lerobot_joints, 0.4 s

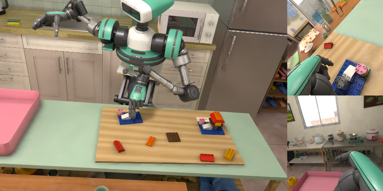R joints 70 116 -20 142 64 -90 127, 388 -426 1225, 77 -11 -63, 6 -97 24, 96, tips 15 -12 123, 21 106 124, 4 106 125, -13 107 122, -28 104 102. L joints 38 30 -46 134 16 -104 53, 418 64 877, 0 0 -100, -100 6 0, 72, tips 15 12 123, 15 -106 124, 6 -44 75, -10 -40 66, -21 -39 59. Torso joints 215. Base. Camera 1468 273 1677, -83 -13 -55, -21 97 10
{"right_j1.pos": 69.6, "right_j2.pos": 116.4, "right_j3.pos": -20.0, "right_j4.pos": 141.8, "right_j5.pos": 64.4, "right_j6.pos": -90.1, "right_j7.pos": 127.2, "right_grip.pos": 100, "right_thumb_x.pos": 14.9, "right_thumb_y.pos": -12.0, "right_thumb_z.pos": 123.1, "right_index_x.pos": 21.1, "right_index_y.pos": 105.6, "right_index_z.pos": 124.2, "right_middle_x.pos": 3.9, "right_middle_y.pos": 106.3, "right_middle_z.pos": 125.3, "right_ring_x.pos": -12.6, "right_ring_y.pos": 106.7, "right_ring_z.pos": 121.6, "right_little_x.pos": -28.2, "right_little_y.pos": 104.4, "right_little_z.pos": 102.2, "left_j1.pos": 37.9, "left_j2.pos": 29.7, "left_j3.pos": -45.7, "left_j4.pos": 134.2, "left_j5.pos": 15.7, "left_j6.pos": -104.3, "left_j7.pos": 52.8, "left_grip.pos": 75, "left_thumb_x.pos": 15.2, "left_thumb_y.pos": 12.4, "left_thumb_z.pos": 123.0, "left_index_x.pos": 15.2, "left_index_y.pos": -105.5, "left_index_z.pos": 123.7, "left_middle_x.pos": 6.4, "left_middle_y.pos": -43.6, "left_middle_z.pos": 74.6, "left_ring_x.pos": -10.0, "left_ring_y.pos": -40.1, "left_ring_z.pos": 65.7, "left_little_x.pos": -21.3, "left_little_y.pos": -38.8, "left_little_z.pos": 59.5, "t1.pos": 214.5, "forward.pos": 0.0, "left.pos": 0.0, "turn_left.pos": 0.0}

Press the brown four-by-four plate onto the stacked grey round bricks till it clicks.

{"right_j1.pos": 69.5, "right_j2.pos": 116.3, "right_j3.pos": -20.0, "right_j4.pos": 141.9, "right_j5.pos": 64.3, "right_j6.pos": -90.2, "right_j7.pos": 127.3, "right_grip.pos": 100, "right_thumb_x.pos": 14.9, "right_thumb_y.pos": -12.0, "right_thumb_z.pos": 123.1, "right_index_x.pos": 21.1, "right_index_y.pos": 105.6, "right_index_z.pos": 124.3, "right_middle_x.pos": 3.9, "right_middle_y.pos": 106.3, "right_middle_z.pos": 125.3, "right_ring_x.pos": -12.6, "right_ring_y.pos": 106.7, "right_ring_z.pos": 121.6, "right_little_x.pos": -28.2, "right_little_y.pos": 104.3, "right_little_z.pos": 102.2, "left_j1.pos": 34.3, "left_j2.pos": 35.0, "left_j3.pos": -41.6, "left_j4.pos": 135.8, "left_j5.pos": 15.9, "left_j6.pos": -99.7, "left_j7.pos": 54.1, "left_grip.pos": 49, "left_thumb_x.pos": 15.4, "left_thumb_y.pos": -3.4, "left_thumb_z.pos": 123.4, "left_index_x.pos": 15.2, "left_index_y.pos": -85.7, "left_index_z.pos": 118.5, "left_middle_x.pos": 6.3, "left_middle_y.pos": -43.5, "left_middle_z.pos": 74.8, "left_ring_x.pos": -10.0, "left_ring_y.pos": -40.3, "left_ring_z.pos": 65.4, "left_little_x.pos": -21.0, "left_little_y.pos": -38.8, "left_little_z.pos": 59.5, "t1.pos": 215.0, "forward.pos": 0.0, "left.pos": 0.0, "turn_left.pos": 0.0}
